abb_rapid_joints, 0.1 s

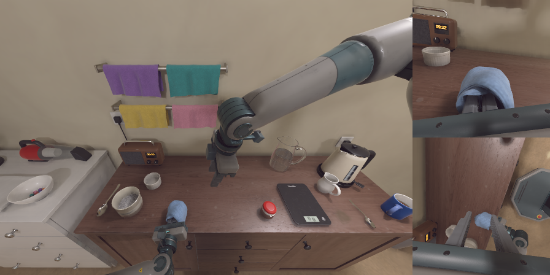R joints 127 22 -114 131 97 -57 -172, 457 -24 416, 20 15 -97, -97 -9 -22, 45. L joints 12 36 -72 121 -56 -75 102, 514 146 135, 98 1 -20, 6 -97 25, 4. Torso joints 752. Base. Head 0 35. Camera 142 1 802, 82 0 -57, 0 -100 0
T_ROB_R: MoveAbsJ [126.7,21.9,-113.6,131.0,97.2,-56.5,-171.8], vmax, fine, tool0;
T_ROB_R: g_MoveTo 45.0;
T_ROB_L: MoveAbsJ [11.7,35.7,-71.6,121.1,-55.9,-74.7,101.7], vmax, fine, tool0;
T_ROB_L: g_MoveTo 4.5;
Set_torso [751.7];
Set_base [0.0,0.0,0.0];
Set_head [0.0,34.9];

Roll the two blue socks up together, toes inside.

T_ROB_R: MoveAbsJ [126.7,21.9,-113.6,131.0,97.1,-56.5,-171.8], vmax, fine, tool0;
T_ROB_L: MoveAbsJ [11.6,35.6,-71.5,121.1,-55.7,-74.7,102.1], vmax, fine, tool0;
T_ROB_L: g_MoveTo 4.6;
Set_base [-0.1,0.1,0.0];
Set_head [-0.1,34.9];
